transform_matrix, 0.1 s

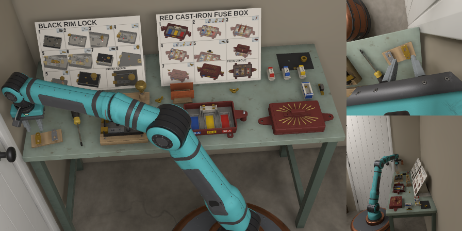R 87 816 92, -1 0 -100, -39 92 0, 36. Camera -770 -70 1521, 58 22 -78, 31 -95 -4
matrix: -0.921 -0.390 -0.010 0.087 -0.390 0.921 -0.003 0.816 0.011 0.001 -1.000 0.092; gripper: 0.036

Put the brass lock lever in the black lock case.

matrix: -0.901 -0.433 0.006 0.083 -0.433 0.901 0.005 0.823 -0.007 0.002 -1.000 0.074
